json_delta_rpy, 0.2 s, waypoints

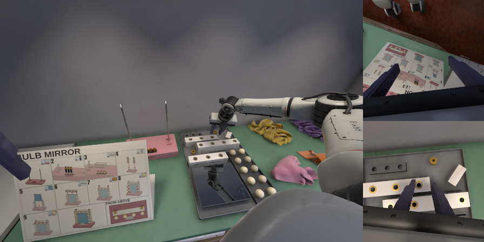R 501 -589 89, 34 -22 -91, -66 -75 -6, 42. L 413 153 380, 0 0 -100, 0 100 0, 128. Base. Head -37 33. Camera 141 -54 567, 67 -50 -55, -60 -80 0

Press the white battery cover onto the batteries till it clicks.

{"right": {"position": {"x": -12.0, "y": -33.1, "z": -5.1}, "rotation": {"roll": 0.1, "pitch": 2.0, "yaw": -9.0}}, "left": {"position": {"x": 0.1, "y": 0.0, "z": 0.0}}, "head": {"pan": 0.1, "tilt": 0.0}}
